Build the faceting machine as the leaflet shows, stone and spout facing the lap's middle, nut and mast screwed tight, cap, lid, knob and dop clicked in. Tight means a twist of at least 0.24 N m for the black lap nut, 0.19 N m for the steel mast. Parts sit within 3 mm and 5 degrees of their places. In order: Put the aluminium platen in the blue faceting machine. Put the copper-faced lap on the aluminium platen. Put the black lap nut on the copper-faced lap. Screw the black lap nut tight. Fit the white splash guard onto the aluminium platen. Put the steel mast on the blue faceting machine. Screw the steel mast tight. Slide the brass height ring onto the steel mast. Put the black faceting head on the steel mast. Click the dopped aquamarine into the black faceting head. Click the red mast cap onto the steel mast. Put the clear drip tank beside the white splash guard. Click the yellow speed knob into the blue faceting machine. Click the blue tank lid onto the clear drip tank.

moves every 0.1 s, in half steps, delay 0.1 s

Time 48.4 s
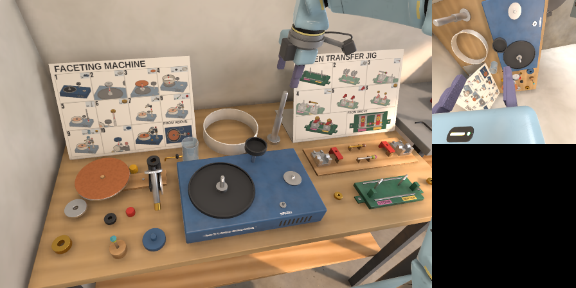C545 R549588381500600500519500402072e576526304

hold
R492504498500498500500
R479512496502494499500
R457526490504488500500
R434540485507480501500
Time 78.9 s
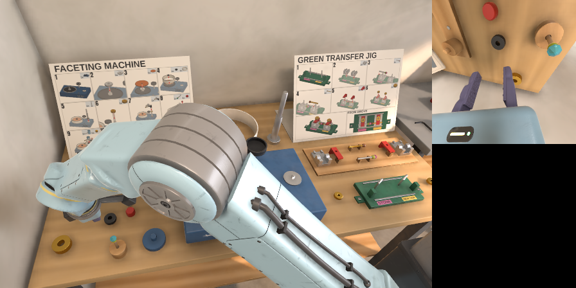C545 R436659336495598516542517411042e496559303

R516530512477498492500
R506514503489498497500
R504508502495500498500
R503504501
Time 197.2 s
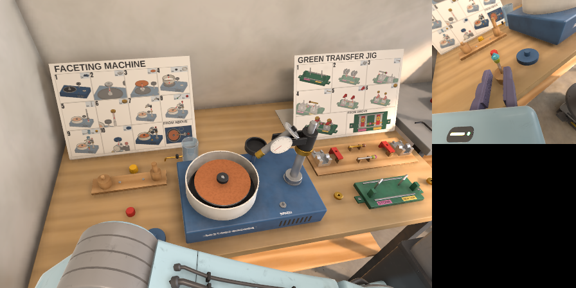C545 R447660316533513594594501467020e474585277

hold
R500500500
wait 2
R501502506
R502504512
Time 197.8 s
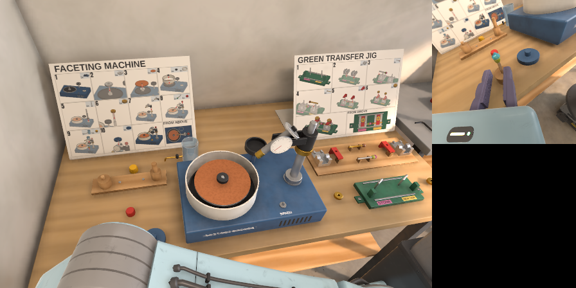C545 R447660316533513594594501467020e474585277

R506510522501500497500
R508512530
R506510531
R502508524
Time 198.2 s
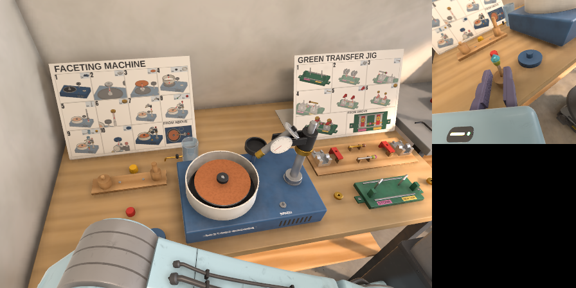C545 R448662321533512594594500467020e474587281

R497506515
R496502509
hold
hold
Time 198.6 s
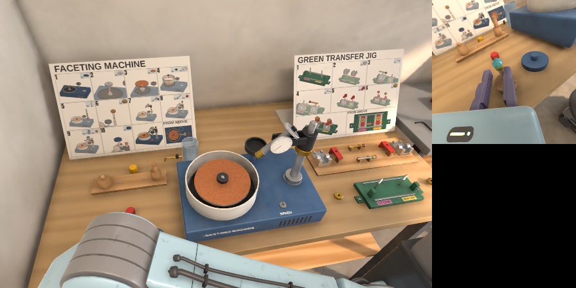C545 R448663324533512594594500467020e474587282

R500500500500500500479
hold
hold
hold
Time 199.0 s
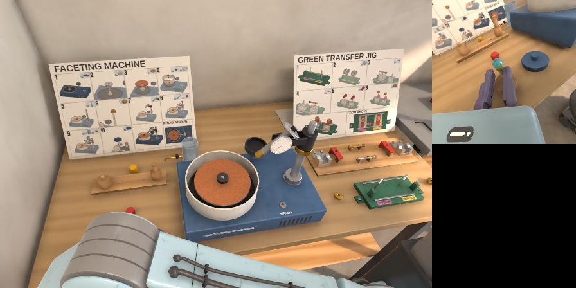C545 R448663324533512594594500467006e474587282

hold
hold
hold
hold
R500494500
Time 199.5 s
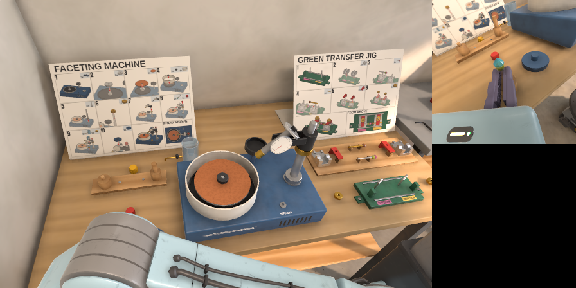C545 R448663324533512594594500467005e474587282

R500484500
R500472500
R503464501501500502500e512470505
R508458502501502511500
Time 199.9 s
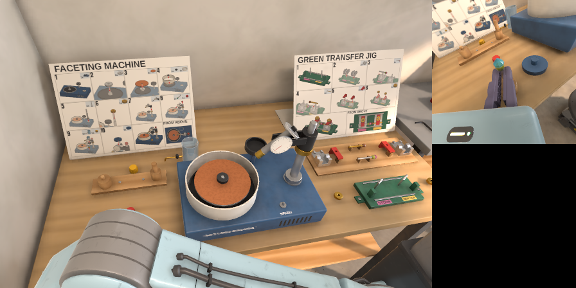C545 R448658324533512594594500467005e475583282

R516460507503506521500
R527470510506512535500
R538476515508516551500
R545482518510520559500e532464553
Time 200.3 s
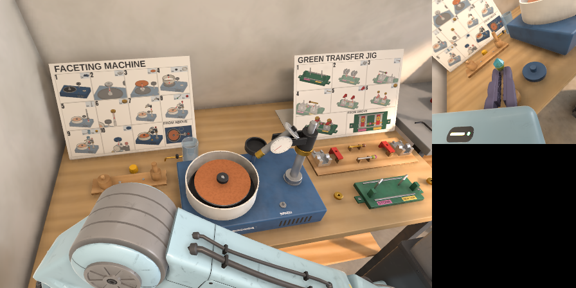C545 R454651326536518592588525461005e480574287

R548484519512524562500
R549486521514526561500
R550486520514528561500
R548486519516530560500
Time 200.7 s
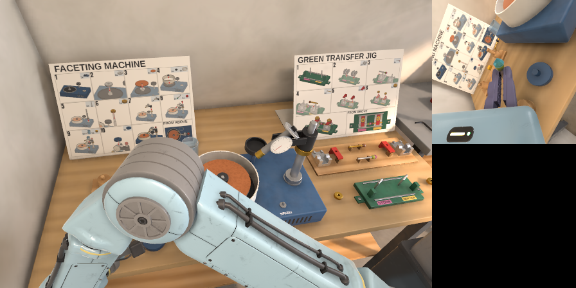C545 R465648330542528586558565451005e488567299

R548486519517532559500e542474554
R549486518516532557500
R551486521518534556500
R548486519520536555500
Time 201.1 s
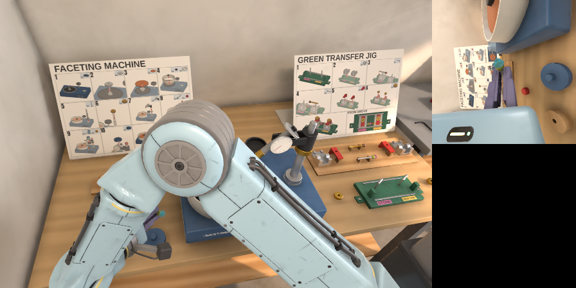C545 R475645334548537580512587453005e498561309

R548484519522538554500
R549484518522540552500e549480541
R549486518523542549500e550484543
R550486520525544548500
